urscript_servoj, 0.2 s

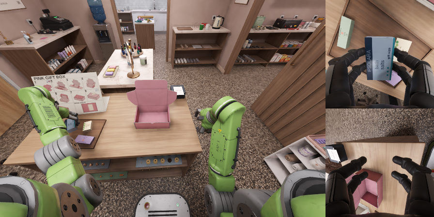R joints 4 -38 86 94 118 152 -67, 460 -212 174, 47 0 -88, -88 -1 -47, 52, tips 19 -34 147, 18 34 146, -18 34 146, -18 -35 147. L joints 41 26 60 26 132 134 -150, 515 566 94, 9 5 -99, 50 -87 0, 49, tips 19 32 146, 18 -33 146, -18 -33 146, -18 32 146. Torso joints 607. Base. Camera 112 1 654, 69 -1 -73, -2 -100 0
servoj([0.0641, -0.6609, 1.5021, 1.6476, 2.0658, 2.6556, -1.1636]) # right
rq_move(149) # right
set_thumb([0.019, -0.034, 0.147]) # right
set_index([0.018, 0.034, 0.146]) # right
set_middle([-0.018, 0.034, 0.146]) # right
set_ring([-0.018, -0.035, 0.147]) # right
servoj([0.7123, 0.4589, 1.0399, 0.4510, 2.2980, 2.3358, -2.6168]) # left
rq_move(155) # left
set_thumb([0.019, 0.032, 0.146]) # left
set_index([0.018, -0.033, 0.146]) # left
set_middle([-0.018, -0.033, 0.146]) # left
set_ring([-0.018, 0.032, 0.146]) # left
set_torso([0.607])
set_base([0.000, 0.000, 0.0000])

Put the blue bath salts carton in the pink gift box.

servoj([0.0643, -0.6610, 1.5014, 1.6487, 2.0668, 2.6554, -1.1634]) # right
rq_move(150) # right
servoj([0.6076, 0.3423, 1.1553, 0.4991, 2.1981, 2.4444, -2.4657]) # left
rq_move(185) # left
set_thumb([0.019, 0.018, 0.143]) # left
set_index([0.018, -0.013, 0.141]) # left
set_middle([-0.018, -0.012, 0.142]) # left
set_ring([-0.018, 0.012, 0.141]) # left
